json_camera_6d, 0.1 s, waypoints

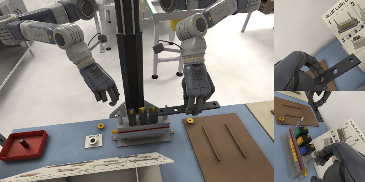R -103 25 602, 5 73 68, 74 43 -52, 32, tips 15 24 124, 23 72 125, 6 72 125, -10 40 66, -21 40 59. L 164 50 534, 5 75 66, -10 -65 75, 20, tips 15 -29 124, 23 -64 125, 6 -64 125, -10 -42 57, -22 -42 52. Base. Camera 1483, -4 -72 -69
{"right": {"position": [-0.103, 0.025, 0.602], "rotation": [0.673, -0.531, 0.515, 0.738, 0.435, -0.516], "gripper": 0.032, "thumb": [0.015, 0.024, 0.124], "index": [0.023, 0.072, 0.125], "middle": [0.006, 0.072, 0.125], "ring": [-0.010, 0.040, 0.066], "little": [-0.021, 0.040, 0.059]}, "left": {"position": [0.164, 0.050, 0.534], "rotation": [-0.993, 0.106, -0.046, -0.104, -0.650, 0.752], "gripper": 0.020, "thumb": [0.015, -0.029, 0.124], "index": [0.023, -0.064, 0.125], "middle": [0.006, -0.064, 0.125], "ring": [-0.010, -0.042, 0.057], "little": [-0.022, -0.042, 0.052]}, "base": [0.000, 0.000, 0.000]}

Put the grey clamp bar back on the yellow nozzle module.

{"right": {"position": [-0.128, 0.049, 0.631], "rotation": [0.563, -0.588, 0.581, 0.825, 0.357, -0.439], "gripper": 0.039, "thumb": [0.015, 0.020, 0.125], "index": [0.023, 0.074, 0.126], "middle": [0.006, 0.074, 0.125], "ring": [-0.010, 0.040, 0.067], "little": [-0.021, 0.040, 0.059]}, "left": {"position": [0.113, 0.041, 0.545], "rotation": [-0.994, 0.104, -0.046, -0.103, -0.652, 0.751], "gripper": 0.006, "thumb": [0.018, -0.053, 0.116], "index": [0.022, -0.051, 0.121], "middle": [0.006, -0.054, 0.120], "ring": [-0.009, -0.041, 0.057], "little": [-0.022, -0.042, 0.051]}, "base": [0.000, 0.000, 0.000]}
